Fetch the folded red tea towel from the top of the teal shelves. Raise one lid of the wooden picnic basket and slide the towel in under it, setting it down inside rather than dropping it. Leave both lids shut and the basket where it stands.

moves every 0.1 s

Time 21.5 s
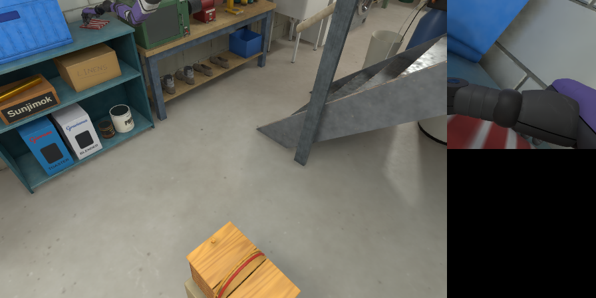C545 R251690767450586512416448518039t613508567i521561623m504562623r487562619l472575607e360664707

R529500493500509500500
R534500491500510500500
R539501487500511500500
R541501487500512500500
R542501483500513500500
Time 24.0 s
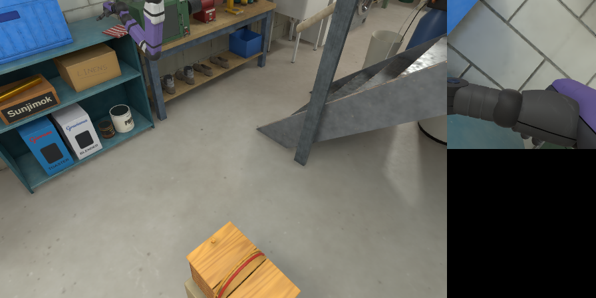C545 R302669742457579544445439556039t613508567i521561623m504562623r488562619l472575607e389699663

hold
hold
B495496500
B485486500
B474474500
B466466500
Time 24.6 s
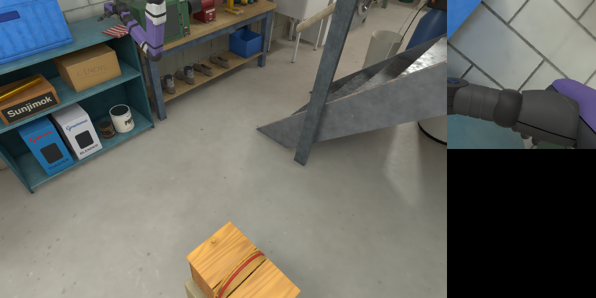C545 R307670737457579544445439556039t613508567i521561623m504562623r488562619l472575607e393699658

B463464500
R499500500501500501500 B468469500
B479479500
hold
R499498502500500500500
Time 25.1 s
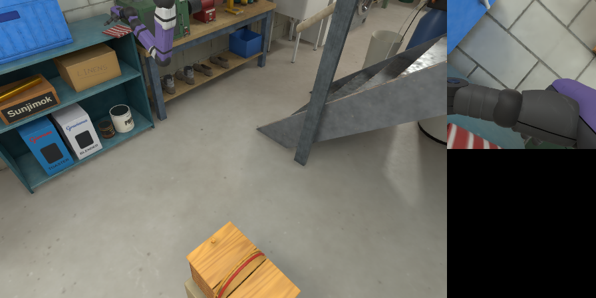C545 R320670723457578544445438556039t613508567i521561623m504562623r488562619l472575607e407699644

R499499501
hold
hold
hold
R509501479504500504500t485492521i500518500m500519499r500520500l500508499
